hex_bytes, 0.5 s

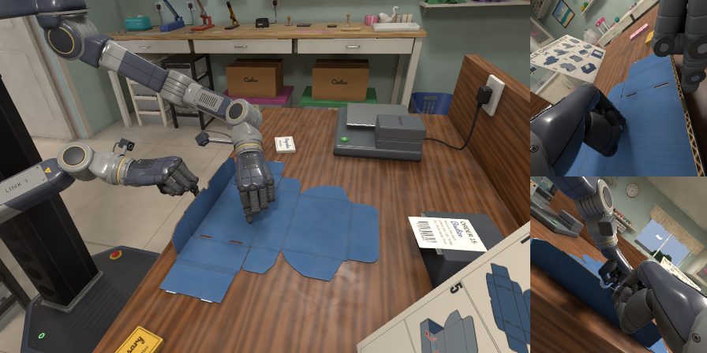R -171 388 543, 62 78 -4, 78 -62 -6, 0, tips 21 44 81, 17 48 125, 6 43 74, -10 40 66, -22 39 59. L -52 434 513, 4 96 -29, -13 29 95, 0, tips 21 -44 80, 17 -49 125, 6 -44 74, -10 -40 66, -22 -39 59. Base. Camera 448, -2 54 84, 100 4 0

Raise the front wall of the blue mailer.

78994099D86F7FF7FDFFF800800800800800800800800800800800800800800800814801802800800800FFF800800800800800800800800800800800800800800800800800800
